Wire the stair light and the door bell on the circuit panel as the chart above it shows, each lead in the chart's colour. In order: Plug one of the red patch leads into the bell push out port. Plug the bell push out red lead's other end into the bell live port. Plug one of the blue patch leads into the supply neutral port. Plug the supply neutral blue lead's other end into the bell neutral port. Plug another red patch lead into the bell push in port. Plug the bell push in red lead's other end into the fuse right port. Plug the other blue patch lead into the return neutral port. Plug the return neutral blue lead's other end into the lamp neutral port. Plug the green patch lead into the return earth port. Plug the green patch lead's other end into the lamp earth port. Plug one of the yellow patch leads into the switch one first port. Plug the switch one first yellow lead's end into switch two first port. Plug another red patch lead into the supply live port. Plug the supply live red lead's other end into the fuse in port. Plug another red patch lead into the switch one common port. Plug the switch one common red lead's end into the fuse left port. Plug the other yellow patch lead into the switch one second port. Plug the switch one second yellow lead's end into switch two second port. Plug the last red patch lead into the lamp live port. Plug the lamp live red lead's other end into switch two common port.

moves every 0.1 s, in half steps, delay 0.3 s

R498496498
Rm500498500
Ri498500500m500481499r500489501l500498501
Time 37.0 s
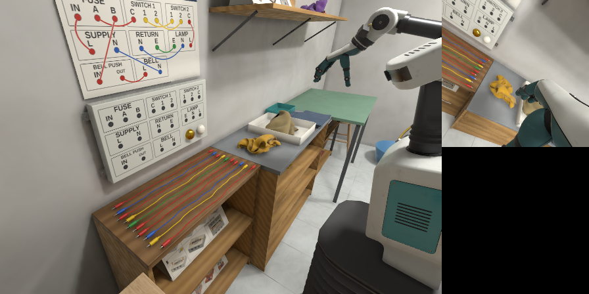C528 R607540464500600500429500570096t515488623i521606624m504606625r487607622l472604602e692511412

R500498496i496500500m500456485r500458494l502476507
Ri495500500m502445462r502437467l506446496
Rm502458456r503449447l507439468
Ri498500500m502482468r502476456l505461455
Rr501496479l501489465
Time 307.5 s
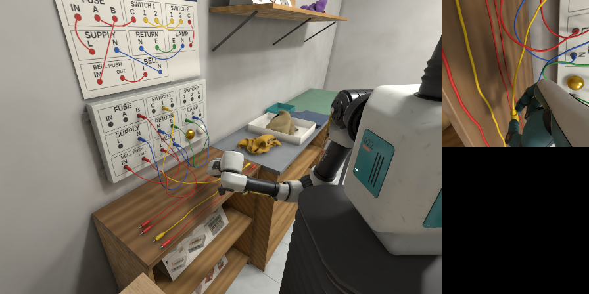C528 R503638446532576556410507542002t518533607i518557608m507545566r490542559l479541553e584622403

hold
hold
hold
hold
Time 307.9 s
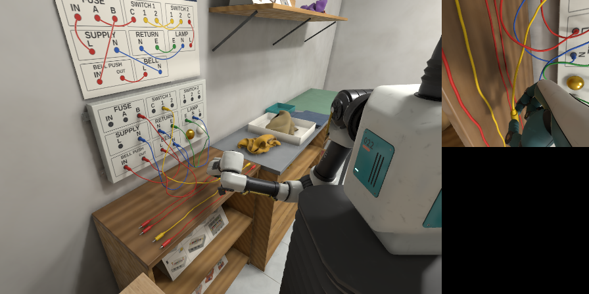C528 R502638446532576556410507542002t518533607i518557608m507545566r490541559l479541553e584622403

hold
hold
hold
hold
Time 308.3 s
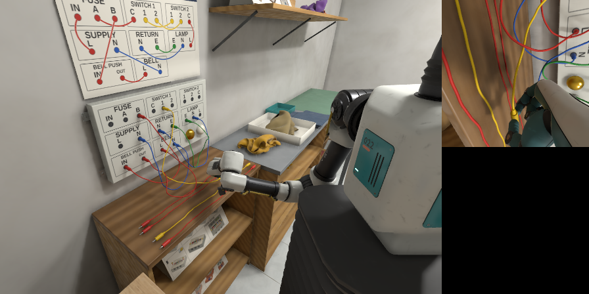C528 R502638446532576556410507542002t518533607i518556608m507545566r490541559l479541553e584622403

R500476498500502500500
R500450498500500500500
R493422505500492498500
R484406512501480494500
R471392525503464488500
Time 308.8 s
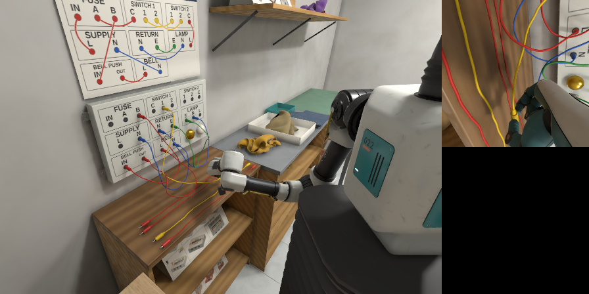C528 R503637446533576556410507543002t518533607i518557608m507545566r490541559l479541553e583622403

R462388532506452483500
R455390537509446479500t499503498l500500501
R455398537511444479500t499504498i501495498
R454404535510442481500i501494497m500500499r500501499l500500499
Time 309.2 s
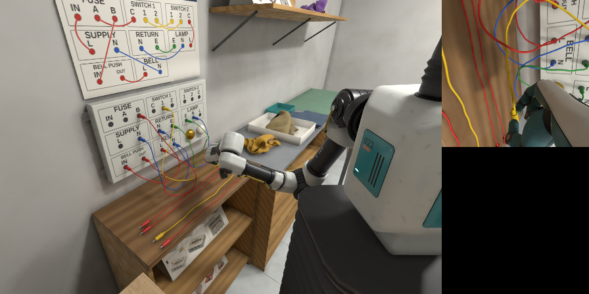C528 R499620449528574561405510530002t518533607i518556608m507545566r490541559l479541553e576619412

R456410535510444481500t500505497m500500498r500501498l500501498
R456412535510444481500t501506497i502493496
R457414537508444481500m500500498r500501498
R461416540508442481500l500500499
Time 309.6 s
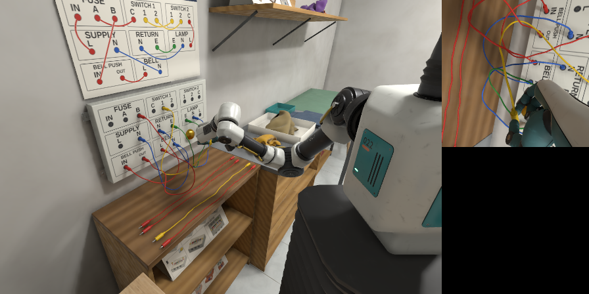C528 R489599458511567574403524493002t517534607i518557608m507545566r490542559l478541554e568607432

R465418542510442483500
R470422549510442487500i500493496
R475428557509442489500
R478442570507452493500
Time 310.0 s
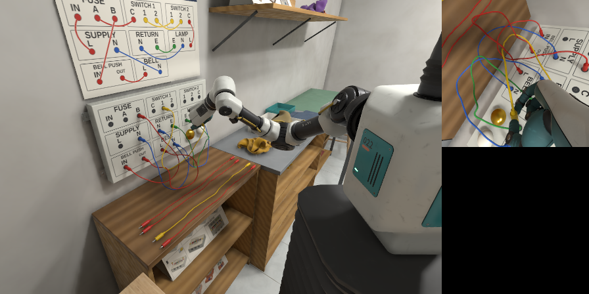C528 R479580468487561579420541456002t517534607i520556608m507545563r490543556l478541551e565582453

R475464574506464499500
R467488560504480500500
R463504538i501494497l501501500
R472508513t500505497
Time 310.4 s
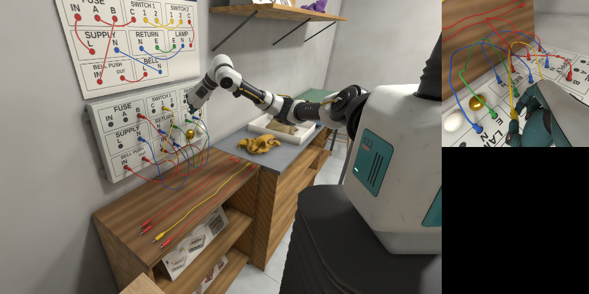C528 R474568478466558574442549435002t517533607i518556608m507545563r490543556l478541551e569567461

Rt500506497
R502496498500502500500t500505497
Rt500503498i501496498l500499500
Rm500500502r500499502l500499501
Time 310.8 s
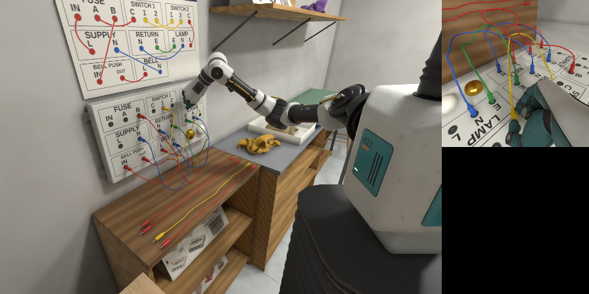C528 R467568487459557572448550431002t517533607i518556608m507545563r490543556l478542551e560571457

Rl500499502
Rm500500503r500499502l501499502
R500496496
hold
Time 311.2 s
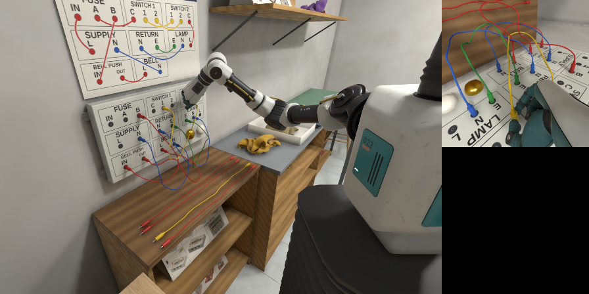C528 R467568488460557572447550431002t517533607i519556608m507545564r490543556l478541551e560571457

hold
hold
hold
hold
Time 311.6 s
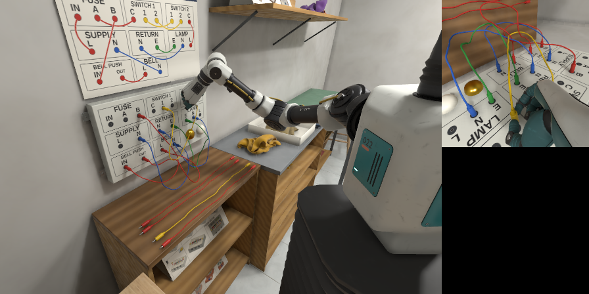C528 R467568487460557572447550431002t517534607i519556608m507545566r490542558l479540553e560571456

R500496500497498494500t500504498i500495497
R496496504491496489500i501495497m500500499
R494496503493498491500m500500498r500501499l500501499
R494498501
R496496502500500498500
R496496502
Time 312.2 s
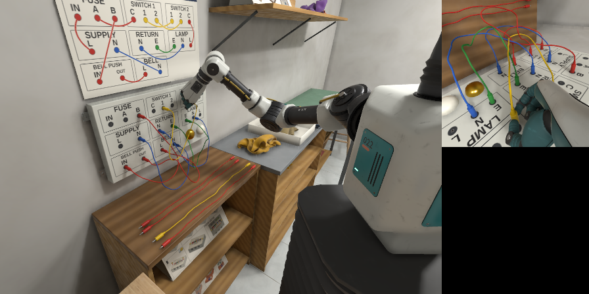C528 R466568488461561569451550428002t517533607i519556608m507545566r490542558l479540553e555572454

R498494504
R496496504
R496496502
R496496500
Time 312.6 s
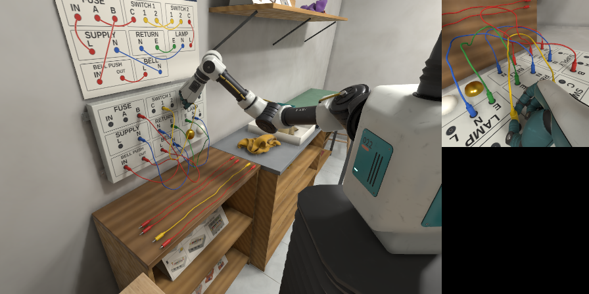C528 R465568489462562569452550428002t517534607i519556608m507545565r490543558l478541552e551572452

hold
hold
hold
R498498502500498500500t500507496i501493496r499500499
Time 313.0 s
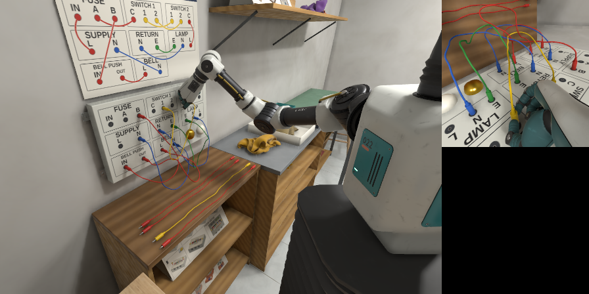C528 R464568490462562569451550428002t518533607i519556608m507545565r490543558l478541552e549572451

R491498505500496500500t500509495i501491495m500500499l500500499
R489498507t501510495i502490495
R489496505t500512494i502488493r500500499
R491498505t500514493i502487492m500500499
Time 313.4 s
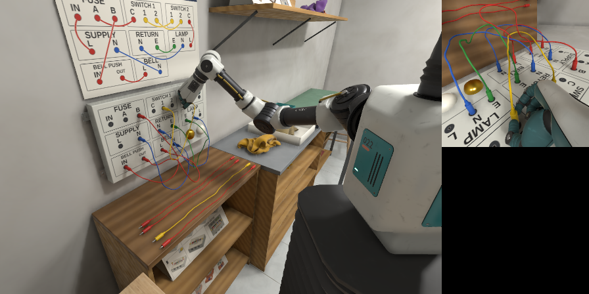C528 R464569490462562568452550428002t518533607i519556608m507545564r490543557l478541552e548572450

R492500503t501516491i500486491
R492500503t501517490i498485490
R489498505t502519489i501483489
hold
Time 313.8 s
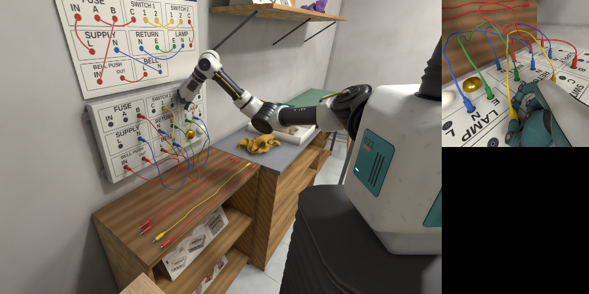C528 R463568491461562568453550428002t518534606i523555608m507545563r490543556l478541551e546571449

hold
R494500503
hold
hold
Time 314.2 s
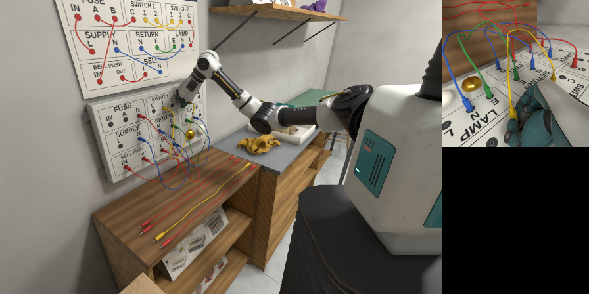C528 R462568491461562568453550427002t520534607i519556608m507545563r490543556l478541551e545571448

R498498500t499510495i502490495
R500496498t499500500i500499500
Rt500498500i500502500
R502496496t500495501i499504500
R511498491
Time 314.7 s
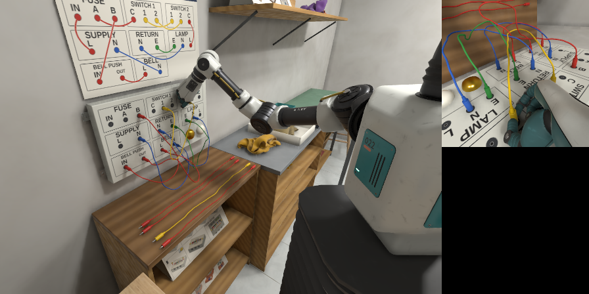C528 R462568491461562568453550427002t520534607i519556608m507545563r490543556l478541551e545571449

R522498484t500499500
R530498481t499502499i500503500m500499504r500499502l500500502
R530498481m500499506r500498506l500499503
R520498486t498502500m499500507l501498506
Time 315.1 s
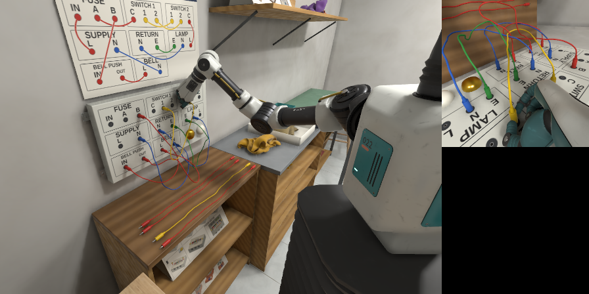C528 R462569491461562568453550427008t520529607i518559608m507545563r490543556l478541551e546571449

Rm499500506r500499503
R500498496t499501500m499500505r500500502l500500503
Rr500500502l500500502
Rm500500502
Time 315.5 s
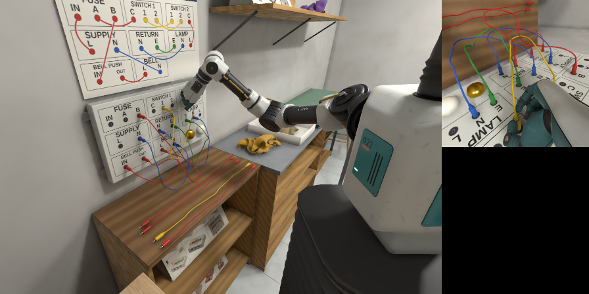C528 R467569488461562568453550428007t519531607i518562608m507544569r490541561l478540555e555571454

Rr500500502
Rr500500502l501500501
R504494496
R504496496
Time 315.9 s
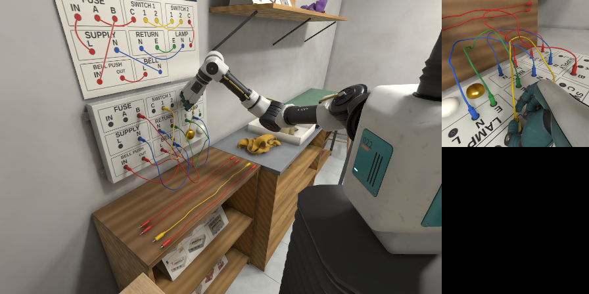C528 R467569488461562568453550427006t518532607i518562608m506543574r490541564l478539559e555571454

R504496496
hold
hold
R502496498
Rt499505500i500495500
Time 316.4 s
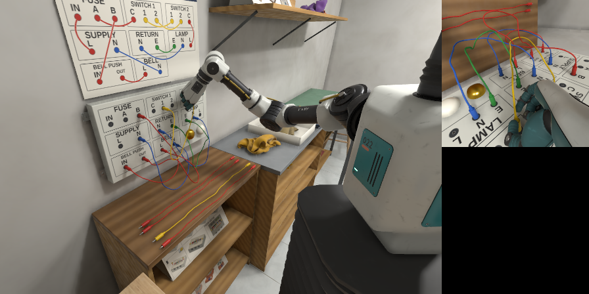C528 R467569488461562568453550427006t518532607i518562608m506543574r490541565l479539559e555571455

hold
Rt500504500i501495500
Ri501494500
hold
Rt500496500i500494500
Rt500500499i500497498
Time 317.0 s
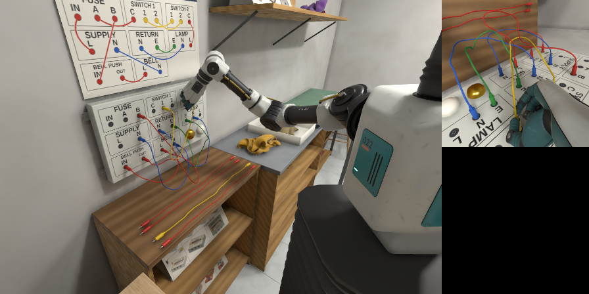C528 R467569488461562568453550427000t517536607i518558608m506543574r490541565l479539559e556571455

Rt500504497i501495496m500500498r500500498l500500499
Rt501509496i502493495m500500497r500500497l500500497
Rm500500497
R500496498t501507497m500500497r500500497
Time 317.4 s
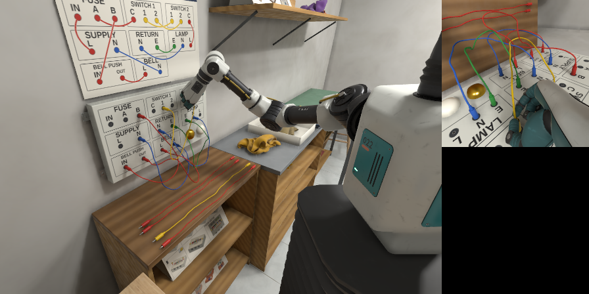C528 R467569488461562568453550427000t518534607i519553609m506543574r490541565l479539559e556571455

R496496502t500504498i499496498m500500497r500500497l501501498
R494498503m500500497l501501498
R491498507m500500497r500500497l501501498
R489500511t500505498i501495498m500500497l500500498
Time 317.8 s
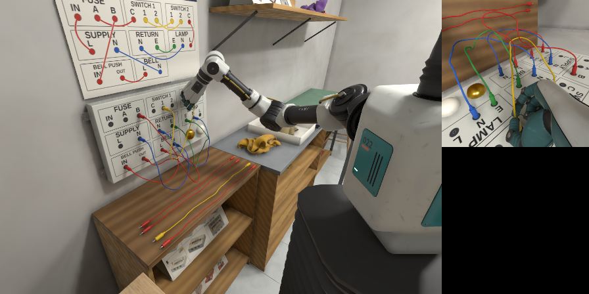C528 R467569488461562568453550427000t518536606i521553608m506543570r490540562l479539556e555571454

R489500511t500505498i501494497m500500497r500501497l500500498
R489500511t499506498m500500497l500500498
Rt499507498i501493497m500501498l500501498
Rt500507498r500501499
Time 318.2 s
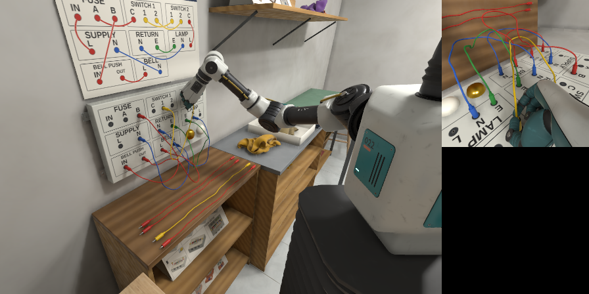C528 R467569488461562568453550427000t519537605i519553607m506543566r490541559l479540554e553572453

Rm500501499
Rr500501499l500501499
hold
R500496500t499503499i500497498m500500502r500500501l500500501
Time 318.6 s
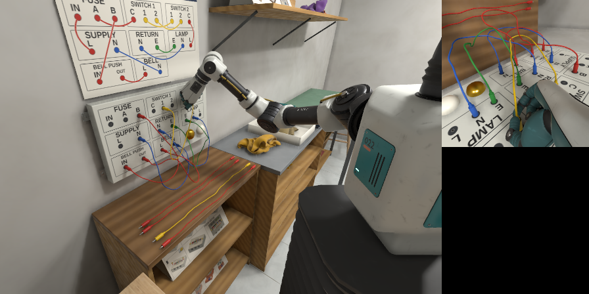C528 R466569489461562568453550427000t519538604i519553607m506545563r490542557l478541551e552572453

R505494495t499496502i499505500m500499507r500499504l500499503
R510488487t499493503i499511501m500499509r500500506l501498507
R511478477t499492503i498511501m500499505r500499505l500498504
R515458457500506502500m500500502
R519442442502516504500t500498499i500502500m500500502r500500502l500500502
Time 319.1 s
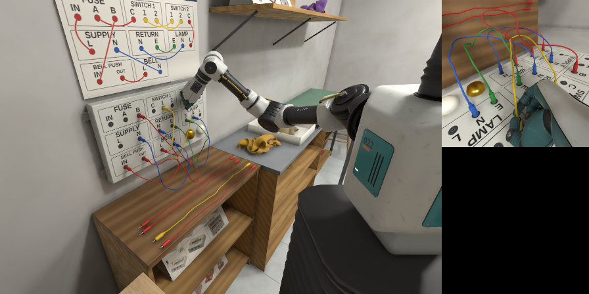C528 R466569489461562568453550427001t518534606i518558607m506543569r490542560l478541554e554571454

R532456435503534508500m500500504r500500502
R544484439505548513500m500500502
R552514450506556515500m500500502r500500502l501500501
R557532458504558517500r500500502
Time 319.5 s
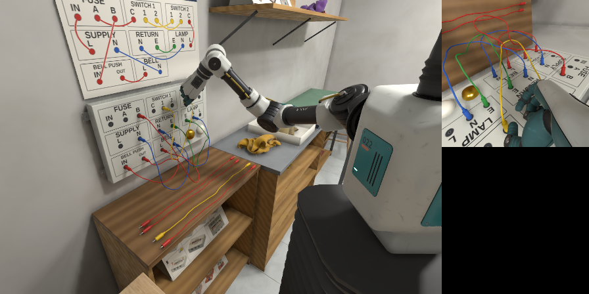C528 R470561479467560573443549434010t517530606i518565608m506543573r490541563l478540558e552573452

R560550469504556519500r500499501
R561560475504556521500r500499501l500499501
R565568481501556522500
R566576488501556522500
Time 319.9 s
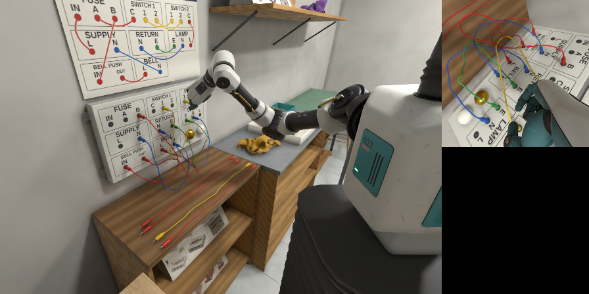C528 R481565472489556582420544459009t518530606i518564608m506543574r490541565l479540559e557579451

R567584498501556522500
R566592506499556524500
R564598520499554526500
R563606532497554526500
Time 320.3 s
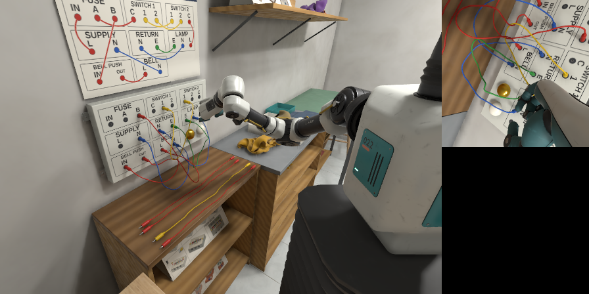C528 R495580469512555583405530494009t518530606i518564608m506543575r490540566l479539560e570588451

R557610543495550526500
R548610552495546528500
R543612560493540527500
R539612561493534525500
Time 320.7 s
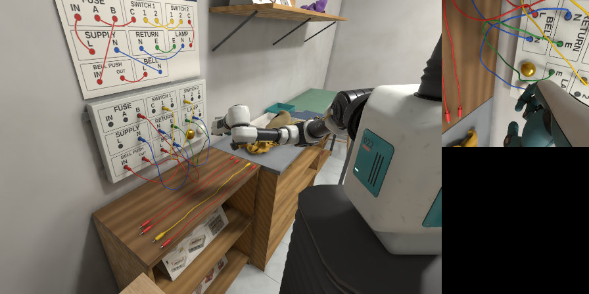C528 R509602474532560573406513531009t518530606i518564608m506543575r490540566l479539560e587590452

R532606554494524519500
R524598539494516513500
R515582524
R507562509
